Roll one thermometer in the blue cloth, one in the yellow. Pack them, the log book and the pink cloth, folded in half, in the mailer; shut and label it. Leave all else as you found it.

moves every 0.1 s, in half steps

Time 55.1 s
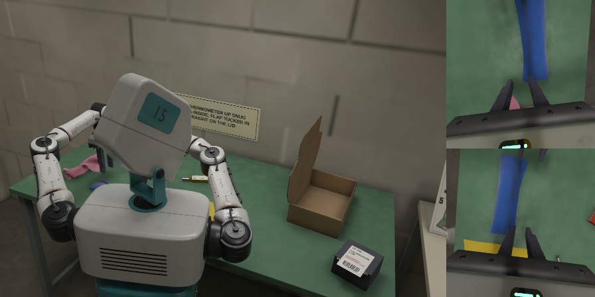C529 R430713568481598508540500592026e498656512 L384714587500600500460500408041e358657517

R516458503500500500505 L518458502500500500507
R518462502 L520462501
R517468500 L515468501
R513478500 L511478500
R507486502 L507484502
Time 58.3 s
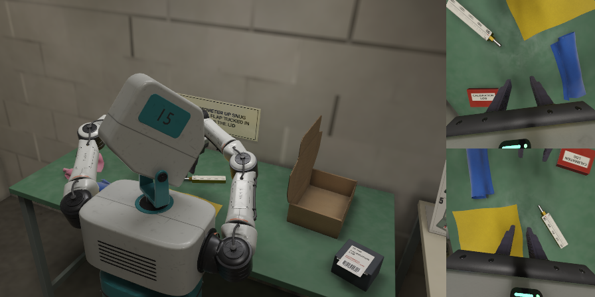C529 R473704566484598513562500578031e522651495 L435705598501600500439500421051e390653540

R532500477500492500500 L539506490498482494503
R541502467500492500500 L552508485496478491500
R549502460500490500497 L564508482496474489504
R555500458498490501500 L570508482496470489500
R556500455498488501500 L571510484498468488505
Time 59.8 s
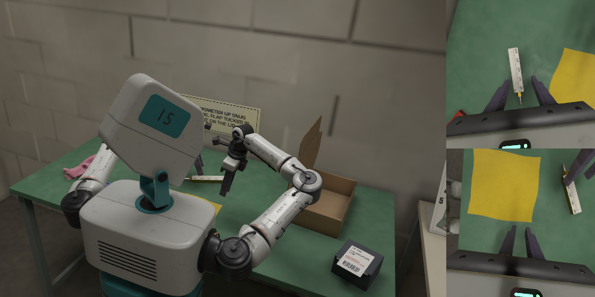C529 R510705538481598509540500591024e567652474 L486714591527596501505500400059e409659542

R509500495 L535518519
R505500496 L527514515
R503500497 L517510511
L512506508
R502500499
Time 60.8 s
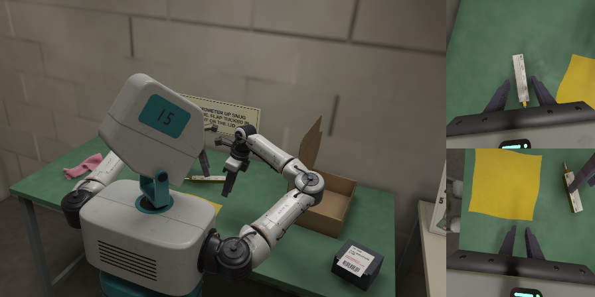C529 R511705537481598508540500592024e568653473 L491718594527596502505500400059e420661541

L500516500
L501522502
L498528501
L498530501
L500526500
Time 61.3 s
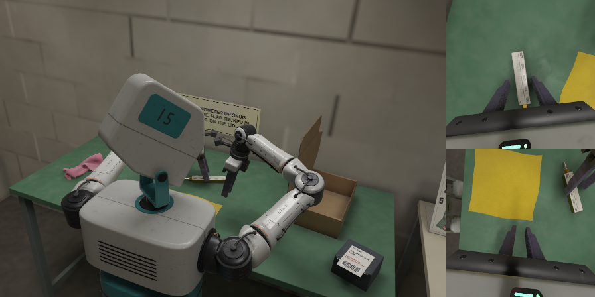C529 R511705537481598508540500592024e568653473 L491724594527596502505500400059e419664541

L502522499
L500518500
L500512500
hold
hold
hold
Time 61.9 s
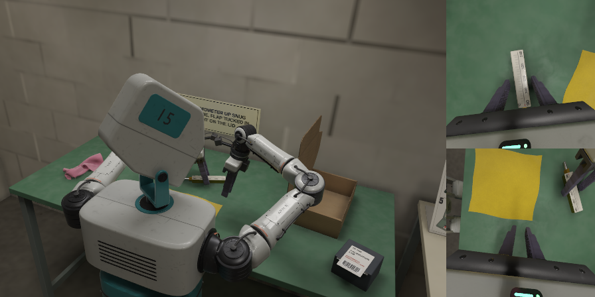C529 R511705537481598508540500592024e568653473 L491728594527596502505500400059e418666542

L500500500499500498497
hold
hold
hold
L500500500501500502497
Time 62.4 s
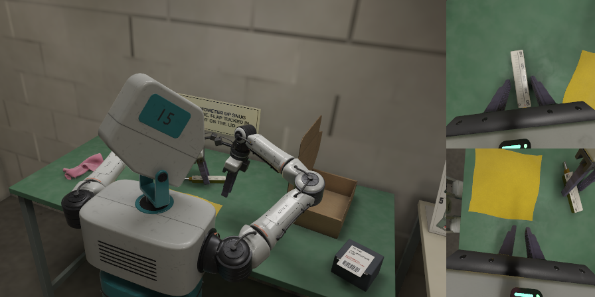C529 R511705537481598508540500592024e568653473 L491728594528596502505500400053e418667542

hold
L500498500500500500497
hold
L500500500500500500497
hold
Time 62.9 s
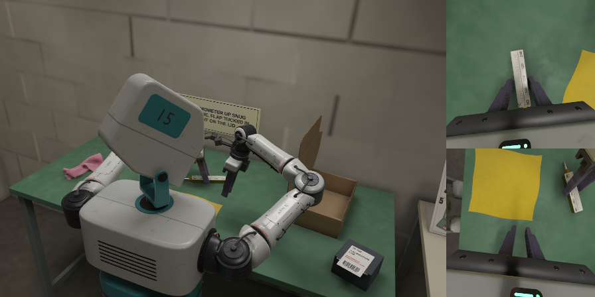C529 R511705537481598508540500592024e568653473 L491728594527596502505500400047e418666542

L500500500500500500497
L500500500
L500500500500500500497
hold
L500500500500500500497
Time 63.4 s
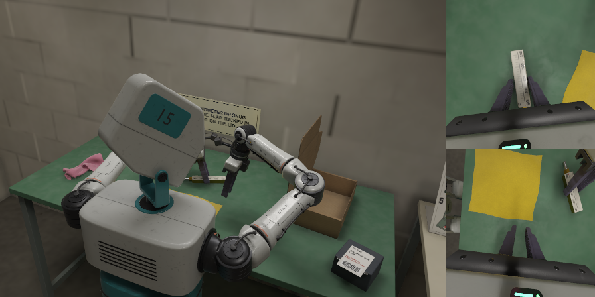C529 R511705537481598508540500592024e568653473 L491728594527596502505500400038e418666542

hold
L500500500500500500497
hold
L500500500500500500497
hold
L500500500500500500497
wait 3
L500496500
L499488498
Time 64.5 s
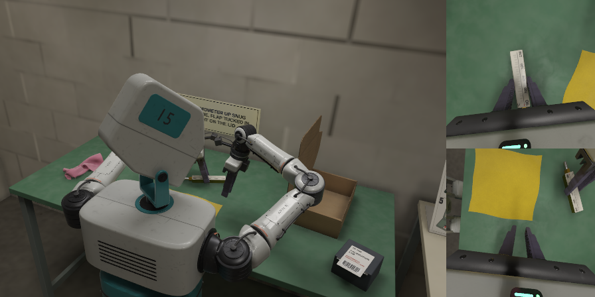C529 R511705537481598508540500592024e568653473 L491728594527596502505500400034e418666542

L499478496
L496470491
L492468479500504500500
L489468466500508500500e465474503
L485474450499512498500
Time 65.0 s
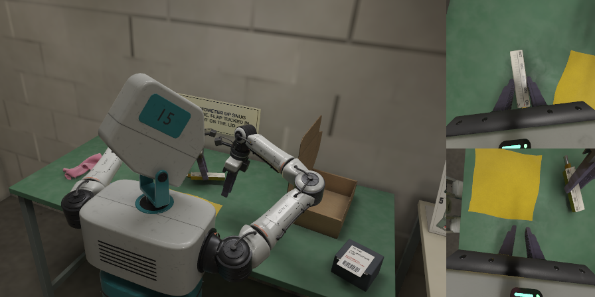C529 R511705537481598508540500592024e568653473 L490721590527596501502501400034e413662542

L480482437500514500500
L478490425498518501500
R500500500 L477496417498520501500
L476498413497522499500
L475498411497522499500
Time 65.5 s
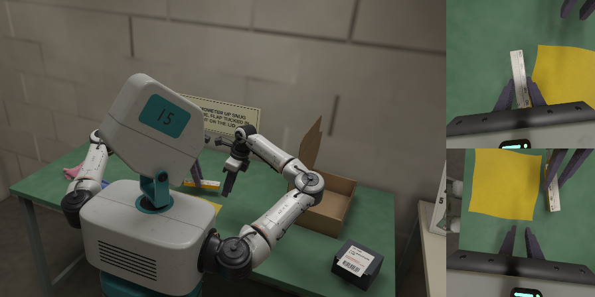C529 R511705537481598508540500592024e568653473 L485719572527596497487501401034e397659542

L473498412498522501500
L476500413500522500500e459492492
Re499492498 L477502417498520501500
L477502423498518501500
L480508437498516501500
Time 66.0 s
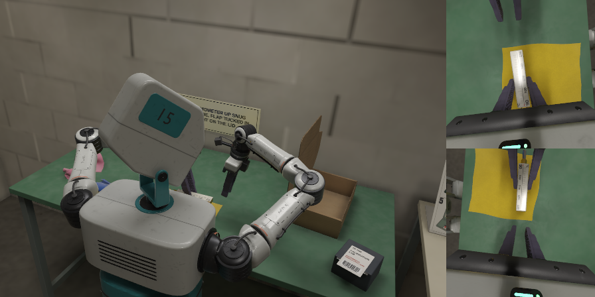C529 R511705537481598508540500592024e568652472 L478719548526596492468500405034e386658540

L485516450498512501500
L489520466498508501500
L492524479
L496524489499502498500
L498520494
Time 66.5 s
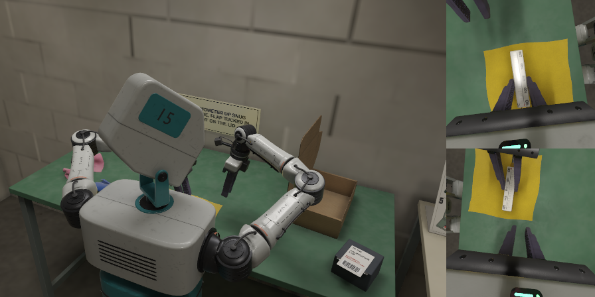C529 R511705537481598508540500592024e568652472 L475725538525596489460500408034e382661540

L499514498
L500508500
L500502500
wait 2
L500500500500500500516
hold
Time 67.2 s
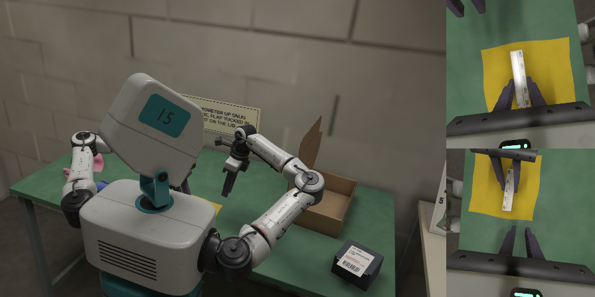C529 R511705537481598508540500592024e568652472 L475727538526596489460500408034e382662540

hold
hold
hold
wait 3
R499502503499500498500 L500496500
R499504503 L500490500
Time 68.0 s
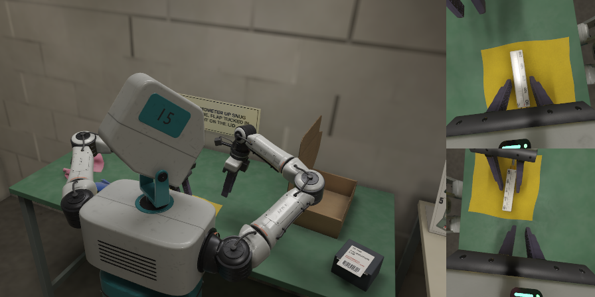C529 R511705538481598508540500592024e568652473 L475727537526596489460500408050e382662540

R498506505499500496500 L499484503
R497510508498500494500 L496480506501500502497
R492514512497500493500 L490480514501500504500
R490518514498500494500 L484480525502500506500
R489524517499500496500 L477484541502500506500
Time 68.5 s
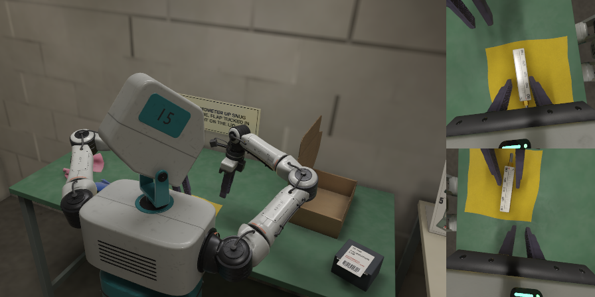C529 R509709540486599506540500592024e564652477 L472722541523597490460500408047e382659540

R488526519 L470492552503500507495
R484528521499500498500 L465498560504500509500
R484528521 L462502568504500511495
R486530520 L460504569507500512500
R486530520 L463506565506500511495
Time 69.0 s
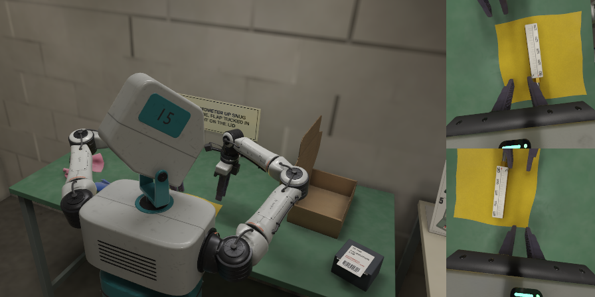C529 R506716545487599505540500592024e559655482 L463721557515599493460500408037e381659540

R487530518 L468508557505500509500e506492500
R488532513 L471512547504500509495e506494500
R493530509 L481514535
R494526507 L488520524503500503500
R497524503 L492522514503500503500
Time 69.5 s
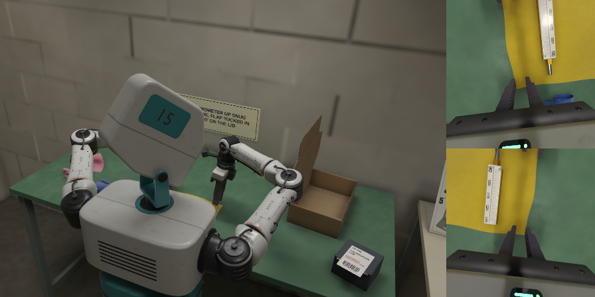C529 R503725549487599505540500592024e556659485 L456725569509600496460500408027e382660540

R501522502 L498522505
R503518501 L500516500
R500512500 L499512498
R499506498 L500508500
R500504500
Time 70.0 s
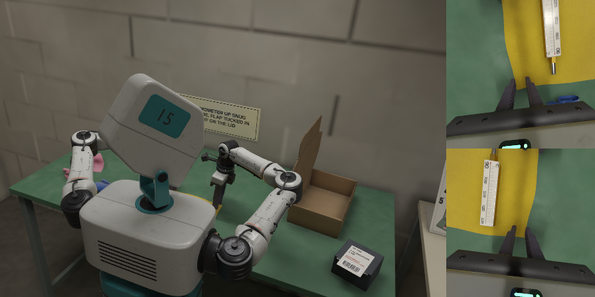C529 R503729549487599505540500592024e557661485 L456729569508600497460500408027e382661540

L500504500500500500497
hold
hold
hold
hold
R500502500500500500495 L500502500500500500495
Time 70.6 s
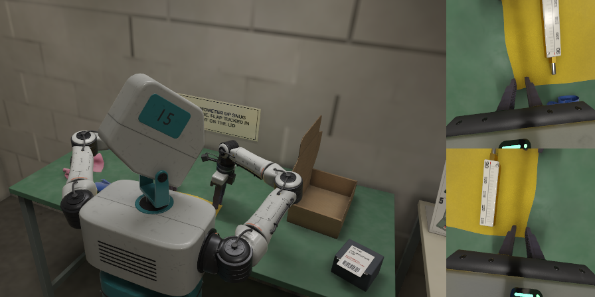C529 R503729549487599505540500592024e557661485 L456729569508600497460500408024e382661540

hold
hold
hold
R500502500500500500497
hold
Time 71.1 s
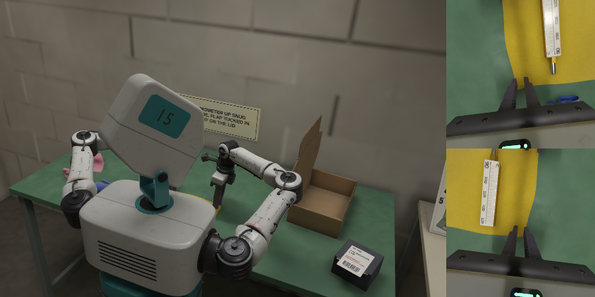C529 R503729549487599505540500592017e557661485 L456729569508600497460500408019e382661540

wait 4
R500502500500500500503
hold
hold
hold
R501502502500500500497
hold
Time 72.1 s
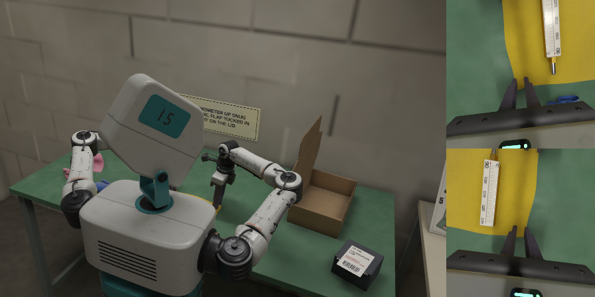C529 R503729549487599506540500592020e557661485 L456729569508600497460500408019e382661540

hold
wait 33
R500502500500500500495 L501502502500500500495
hold
R500502500500500500495
hold
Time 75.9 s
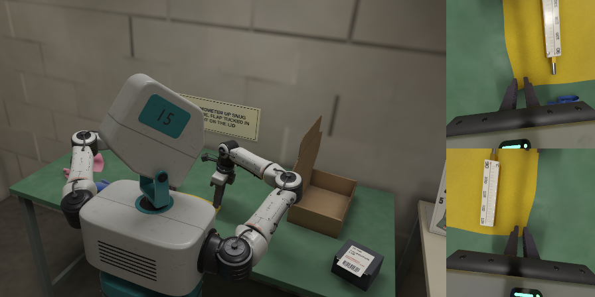C529 R503729549487599506540500592012e557661485 L456729570508600497460500408014e382661540

hold
L500502500500500500497
hold
hold
R500502500500500500496 L500502500500500500497
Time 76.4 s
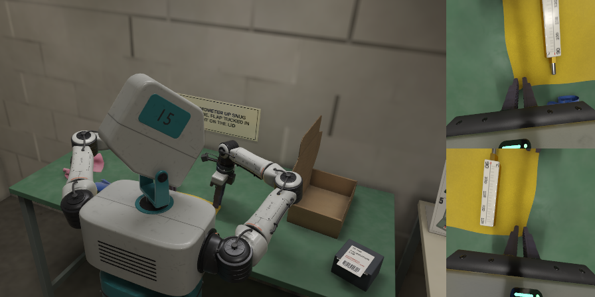C529 R503729549487599506540500592012e557661485 L456729569508600497460500408011e382661540

R499502496 L499502496500500500497
R498502494 L498502494500500500497
R498502494 L498502494
R498502494500500500497 L496504495
R498502494 L496504495
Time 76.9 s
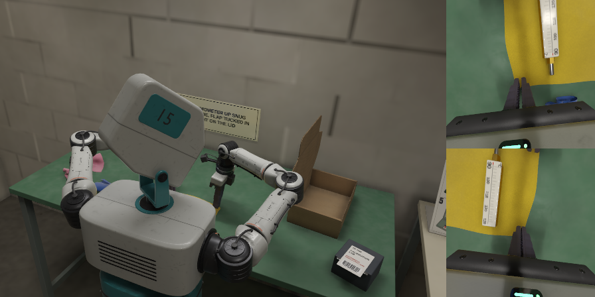C529 R502729548487599506540500592001e557661485 L455729568508600497460500408000e381661540

R498502494 L496502495
R498502494 L496504495
R498502494500500500497 L496504495
hold
hold
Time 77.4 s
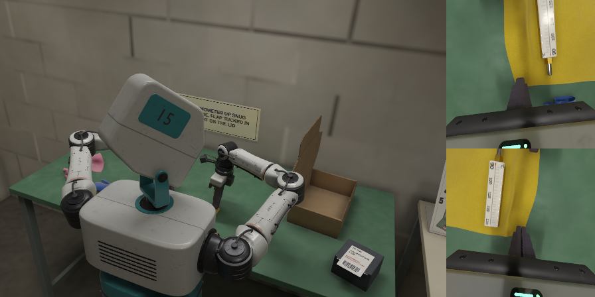C529 R502729546487599506540500592001e558661484 L455729567508600497460500408000e380661540

R500502500498500501504
hold
hold
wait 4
L499500498
L499496498500500500508
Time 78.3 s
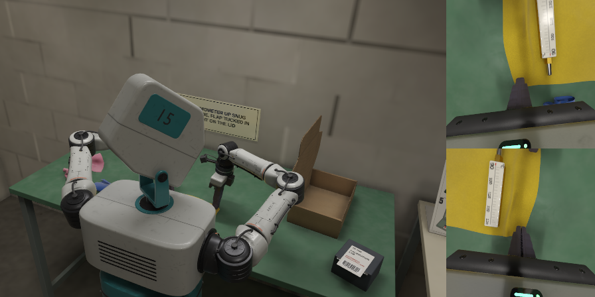C529 R502729546487599505540500592001e558661484 L455729567508600497460500408000e380661540

L500492500
L500488500501500502520
L501492497502500506500
L501496497503500507510
L501498497503500507500
